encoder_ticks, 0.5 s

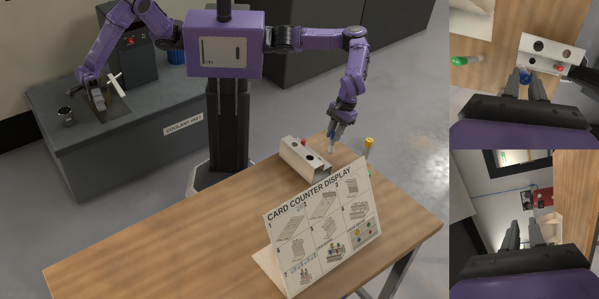R joints 150 7 -41 113 -99 106 -83, 554 -391 1220, 86 50 1, 1 -1 -100, 22. L joints 143 79 40 97 78 95 -63, 500 437 1069, 17 -17 -97, -75 -67 -1, 22. Torso joints 800. Base. Camera 1693 151 2127, -72 -7 -69, -8 100 -2
3760,2132,1583,3339,920,3257,1100,22,3674,2945,2499,3153,2937,3124,1327,22,800,0,0,2048

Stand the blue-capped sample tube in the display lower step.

3760,2133,1583,3339,919,3258,1100,22,3679,2945,2506,3219,2940,3120,1358,0,800,0,0,2048
